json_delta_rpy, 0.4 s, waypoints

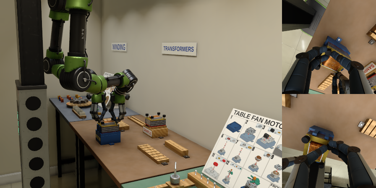R 304 -29 948, -5 -3 -100, 42 -91 1, 6, tips 0 -13 143, 12 8 145, -12 13 147. L 226 32 946, 1 -5 -100, 89 45 -2, 6, tips 0 13 143, 12 -13 146, -12 -7 145. Base. Camera -216 -1375 1340, 44 88 -17, 90 -44 2

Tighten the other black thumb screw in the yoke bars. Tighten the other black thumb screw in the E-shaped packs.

{"right": {"position": {"x": 1.2, "y": -0.6, "z": 0.5}, "rotation": {"roll": 0.1, "pitch": -0.1, "yaw": -54.2}, "grip": 0.00, "thumb": {"thumb_x": 0.0, "thumb_y": 10.1, "thumb_z": -3.9}, "index": {"index_x": 0.0, "index_y": -5.4, "index_z": -2.1}, "middle": {"middle_x": 0.0, "middle_y": -16.4, "middle_z": -7.3}}, "left": {"position": {"x": -1.1, "y": -0.9, "z": 0.8}, "rotation": {"roll": -0.2, "pitch": -0.1, "yaw": -54.2}, "grip": 0.00, "thumb": {"thumb_x": 0.0, "thumb_y": -11.4, "thumb_z": -4.7}, "index": {"index_x": 0.0, "index_y": 14.6, "index_z": -5.3}, "middle": {"middle_x": 0.0, "middle_y": 6.2, "middle_z": -1.7}}, "base": {"forward": 0.5, "left": -0.6, "turn_left": 0.0}}
